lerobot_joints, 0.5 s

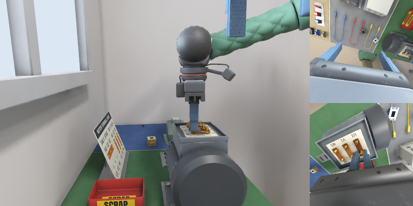R joints 69 30 -84 106 71 -91 -92, 701 -9 230, 0 0 -100, 23 97 0, 12. L joints 81 60 -75 110 88 -97 49, 734 350 432, 0 0 -100, 0 -100 0, 110. Torso joints 870. Base. Camera 861 558 389, -10 -98 -16, -99 11 -3
{"right_j1.pos": 69.1, "right_j2.pos": 30.4, "right_j3.pos": -83.7, "right_j4.pos": 106.5, "right_j5.pos": 70.9, "right_j6.pos": -90.7, "right_j7.pos": -91.7, "right_grip.pos": 11, "left_j1.pos": 81.0, "left_j2.pos": 60.4, "left_j3.pos": -75.5, "left_j4.pos": 110.0, "left_j5.pos": 87.7, "left_j6.pos": -97.5, "left_j7.pos": 48.8, "left_grip.pos": 100, "t1.pos": 870.3, "forward.pos": 0.0, "left.pos": 0.0, "turn_left.pos": 0.0}

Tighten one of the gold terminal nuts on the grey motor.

{"right_j1.pos": 63.6, "right_j2.pos": 29.5, "right_j3.pos": -77.0, "right_j4.pos": 106.4, "right_j5.pos": 67.6, "right_j6.pos": -95.4, "right_j7.pos": -30.3, "right_grip.pos": 0, "left_j1.pos": 80.9, "left_j2.pos": 60.4, "left_j3.pos": -75.5, "left_j4.pos": 110.0, "left_j5.pos": 87.7, "left_j6.pos": -97.5, "left_j7.pos": 48.8, "left_grip.pos": 100, "t1.pos": 870.6, "forward.pos": 0.0, "left.pos": 0.0, "turn_left.pos": 0.0}
